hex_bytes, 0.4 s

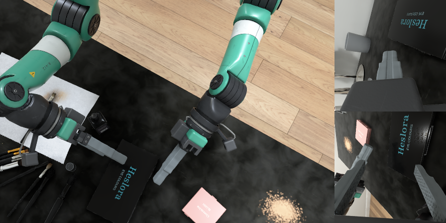R -120 759 108, 67 67 -32, -60 74 29, 80. L -13 787 59, -59 38 -71, -14 82 55, 0. Base. Camera 849, 1 97 26, 100 -1 0

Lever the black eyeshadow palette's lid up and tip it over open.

7FF8D78F080080080000079791288A70D781806FFF800800800
